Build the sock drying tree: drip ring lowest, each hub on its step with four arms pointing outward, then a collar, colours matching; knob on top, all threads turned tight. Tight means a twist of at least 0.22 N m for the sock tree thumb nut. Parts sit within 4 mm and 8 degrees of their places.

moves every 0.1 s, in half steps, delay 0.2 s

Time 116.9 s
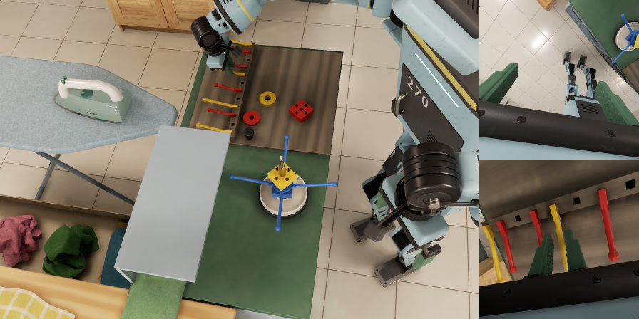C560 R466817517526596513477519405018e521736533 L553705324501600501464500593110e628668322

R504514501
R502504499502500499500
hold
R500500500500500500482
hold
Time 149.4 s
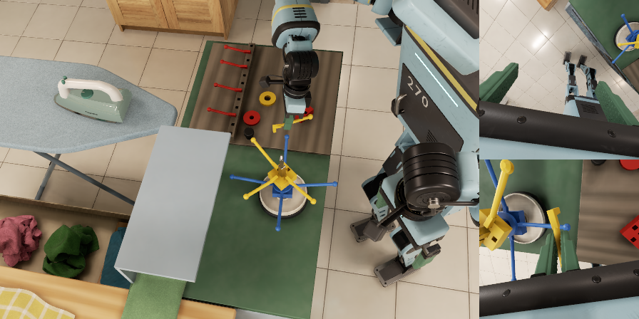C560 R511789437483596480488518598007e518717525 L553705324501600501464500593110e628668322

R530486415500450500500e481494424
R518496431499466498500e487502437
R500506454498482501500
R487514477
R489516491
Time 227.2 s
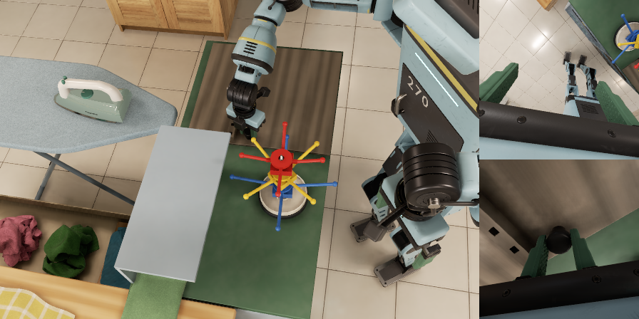C560 R480825457501600500583499445032e514735517 L553705324501600501464500593110e628668322

R500450500500498500500e503470510
R501426498500484500500e506462515
R505410495500468500500e506458515
R506396486500448500500e507454509
R511396478502430499500e504456501
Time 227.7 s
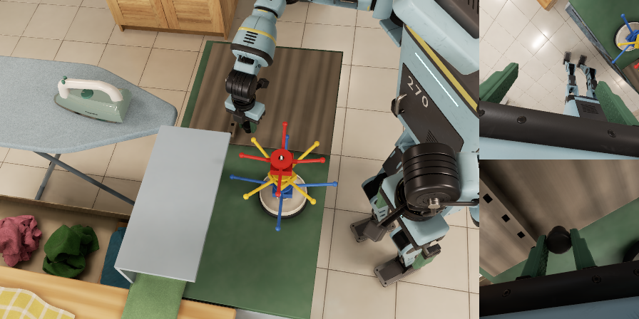C560 R480813456500600500588500452032e515729519 L553705324501600501464500593110e628668322

R512402470502424499500e502460491
R517414464501422498500e500466484
R519422457499422498500e498468478
R522430450500422500500e496472470
R526442445500422500500e494478462
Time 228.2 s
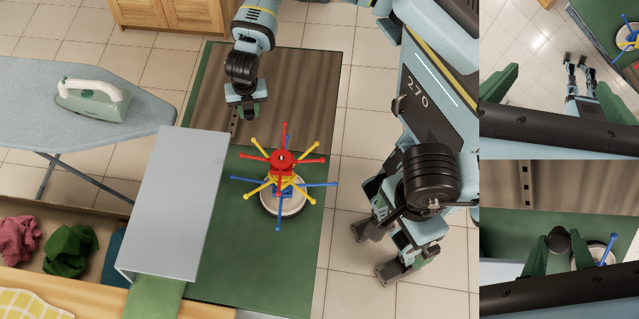C560 R484784448501600500597499525032e516716517 L553705324501600501464500593110e628668322

R527446441500422500500e495478458
R530454436500422500500e493480452
R533460431500422500500e493484446
R534464426500422500500e494488440
R534464422500424500500e496486433
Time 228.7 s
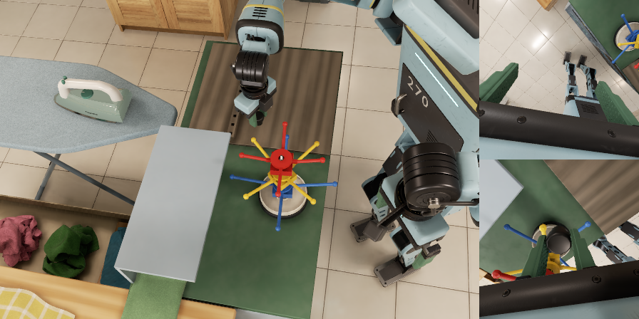C560 R493770431501600501554499584032e514711505 L553705324501600501464500593110e628668322

R540468418500426500500e498488426
R539466415500430500500e502488425
R534470422500444500500e506490430
R528484436500460500500e504498441
R518500460498476501500e504502463
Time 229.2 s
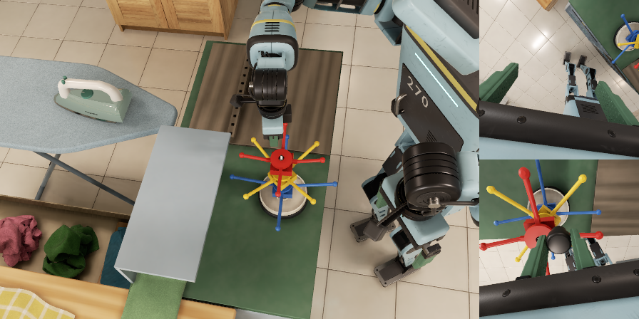C560 R502761411500600502495498600032e514707489 L553705324501600501464500593110e628668322

R509518481
R503516495500498500500
hold
hold
hold
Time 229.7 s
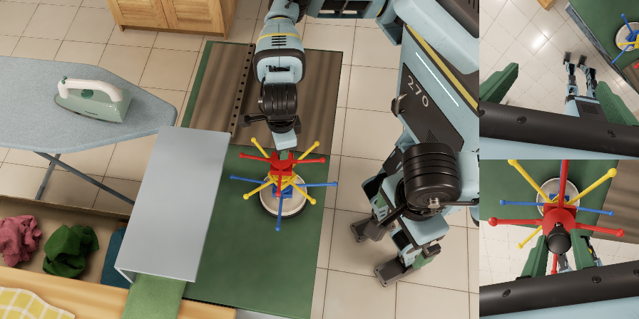C560 R505763404500600502480498598032e514708480 L553705324501600501464500593110e628667322

R498506501498500501500
R498512501
R498516501
R500516500
R500510500
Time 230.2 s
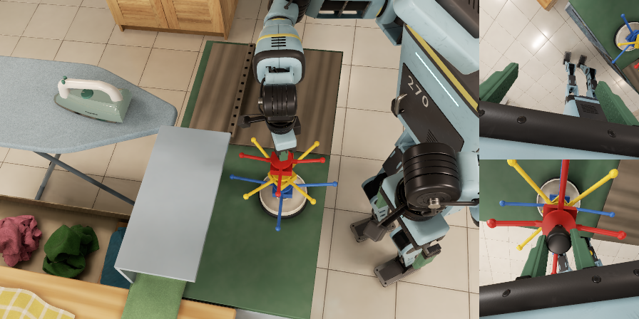C560 R505765404499600501480499598032e514710480 L553705324501600501464500593110e628668322

hold
hold
R500506500
R500512500500508500500
R500510500500546500500
R499502498500588500500e504486499
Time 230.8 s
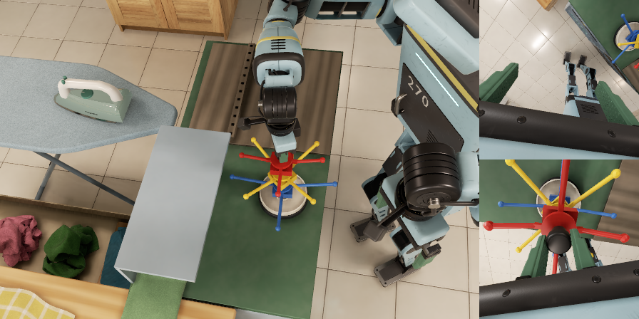C560 R505767404499600501480499598032e514711480 L553705324501600501464500593110e628667322

R499502498500608500500
R499502498500610500500e506482498
R499500498500610500500
R500500500500612500500e506482498
R498500501500612500500
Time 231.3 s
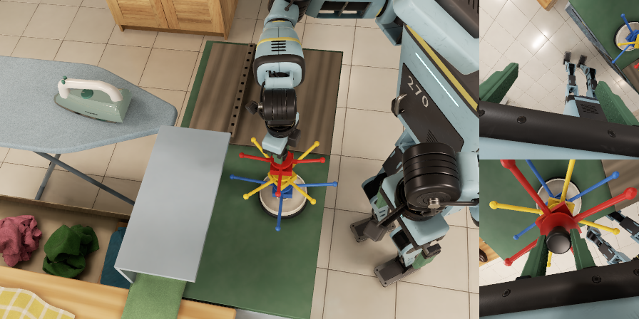C560 R505768404500600501562499579032e515707480 L553705324501600501464500593110e628668322

R498500501500610500500e507480496
R500500500500610500500
R500500500500612500500e509480495
R500502500500612500500
R500502500500612500500e509478493
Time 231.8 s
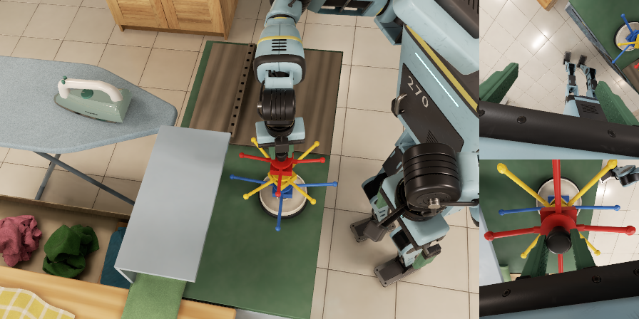C560 R505768404500600501599500485032e517702479 L553705324501600501464500593110e628668322

R500502500500610500500
R500502500500610500500e511476493
R500502500500612500500
R500502500500612500500e514476490
R500502500500610500500
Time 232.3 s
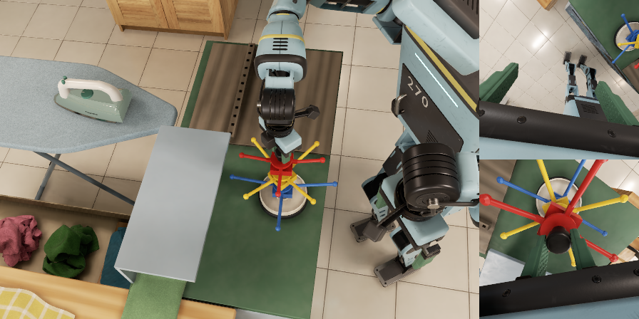C560 R505768404500600500545500411032e519697478 L553705324501600501464500593110e628668322

R500502500500610500500e518474489
R500502500500610500500
R500502500500610500500e520472484
R500502500500612500500
R499502498500604500500
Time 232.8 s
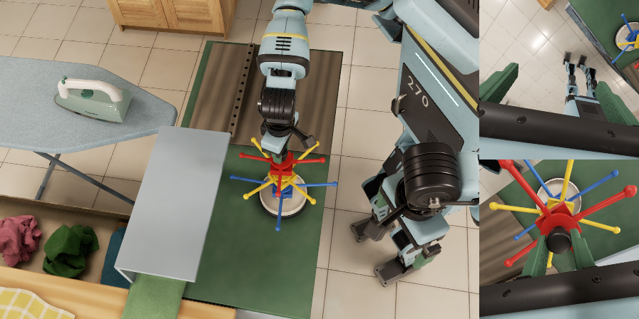C560 R505768404500600500436500423032e524689474 L553705324501600501464500593110e628668322

R499502498500564500500e516482489
R499502498500522500500
hold
hold
R499502498500500500514
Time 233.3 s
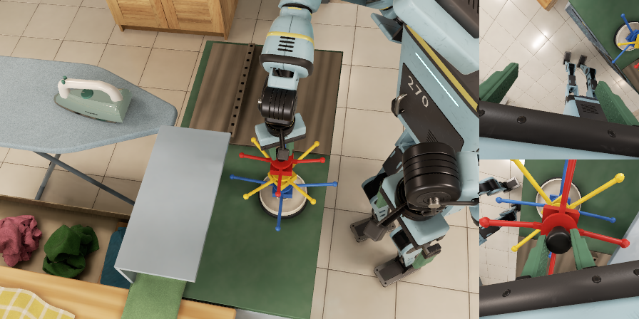C560 R505768404500600500404500474032e527685472 L553705324501600501464500593110e628668322

Re495506504
hold
hold
R501498502500474500500e486516510
R501498502502430499500
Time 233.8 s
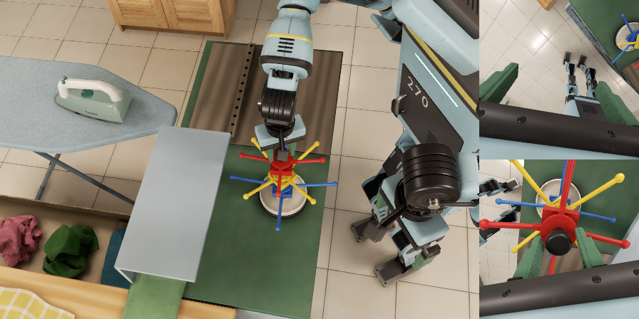C560 R505768404500600500403500474046e527686472 L553705324501600501464500593110e628668322

R499500502502402499500
R498500501502394499500e482526511
R500502500502392499500
R499500498500392500500e486524508
R499502498500394500500
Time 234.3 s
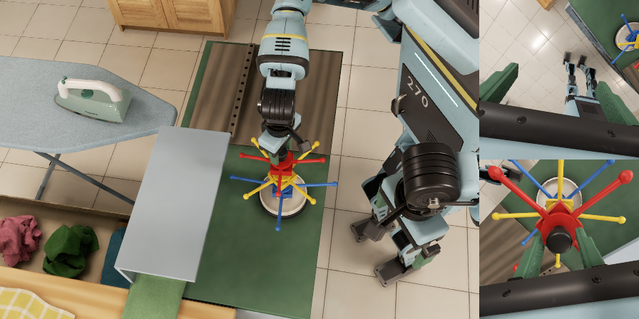C560 R505768404500600501447501415046e522692476 L553705324501600501464500593110e628668322

R500500500500394500500e488522508
R500500500500392500500
R499500498500392500500e489520505
R499502498500392500500
R499500498500392500500e491520505
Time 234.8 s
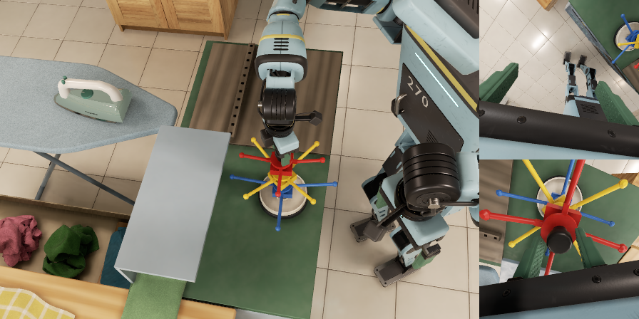C560 R505768404499600501545501411046e518698478 L553705324501600501464500593110e628668322

R500500500500392500500
R502500499500394500500e494518502
R502502499500394500500
R499500498500392500500
R500504500502392499500e494516500
